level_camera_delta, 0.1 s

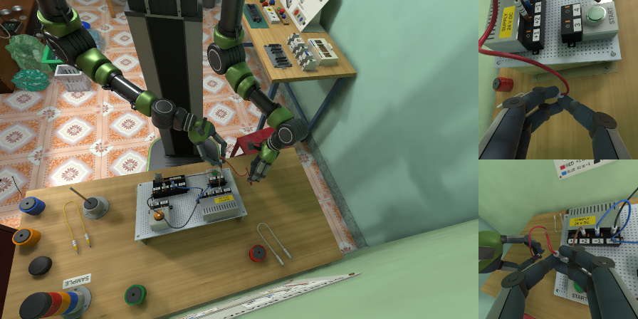R 24 652 376, 60 47 -65, -80 26 -54, 0, tips 0 -6 144, 12 9 146, -12 1 144. L 147 730 357, -35 75 -55, -15 54 83, 0, tips 0 8 145, 12 -8 146, -12 1 143. Base. Camera 801, 12 86 51, 99 -13 0

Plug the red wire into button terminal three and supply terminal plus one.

R501508499t500514494i500481490m500493496 L494507525497523494501t500487494i500519490m500506497 B500500500
